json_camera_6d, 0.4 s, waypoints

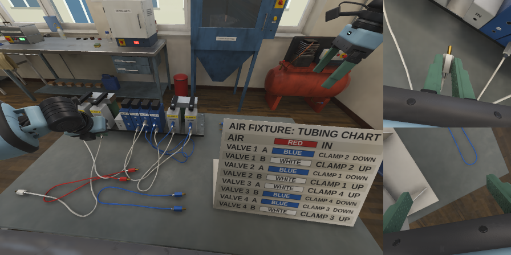R 408 -162 425, -16 66 73, 39 -64 66, 110. L -365 25 557, -12 28 95, 97 -16 17, 15. Base. Head 5 44. Camera 1369, 0 -72 -69
{"right": {"position": [0.408, -0.162, 0.425], "rotation": [-0.908, -0.392, 0.150, 0.386, -0.643, 0.661], "gripper": 0.110}, "left": {"position": [-0.365, 0.025, 0.557], "rotation": [-0.202, -0.946, 0.253, 0.971, -0.161, 0.174], "gripper": 0.015}, "base": [0.000, 0.000, 0.000], "head": [0.087, 0.768]}

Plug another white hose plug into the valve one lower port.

{"right": {"position": [0.408, -0.162, 0.425], "rotation": [-0.908, -0.392, 0.149, 0.386, -0.643, 0.662], "gripper": 0.110}, "left": {"position": [-0.307, 0.024, 0.618], "rotation": [0.057, -0.963, 0.264, 0.998, 0.048, -0.041], "gripper": 0.000}, "base": [0.000, 0.000, 0.000], "head": [0.089, 0.766]}
